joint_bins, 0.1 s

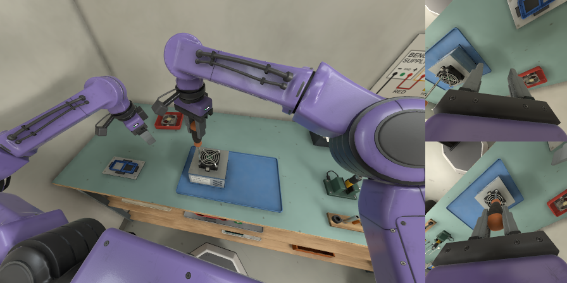R joints 125 -14 78 62 -16 -109 128, 426 161 304, 0 -1 -100, 36 93 -1, 29. L joints 124 90 68 121 -49 -108 31, 430 368 213, 17 -11 -98, 57 82 0, 56. Torso joints 731. Base. Head 16 50. Camera 124 22 642, 62 18 -77, 28 -96 0

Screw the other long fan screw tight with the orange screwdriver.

121 129 138 127 121 118 91 50 128 128 128 128 128 128 128 151 128 128 128 128 128 128
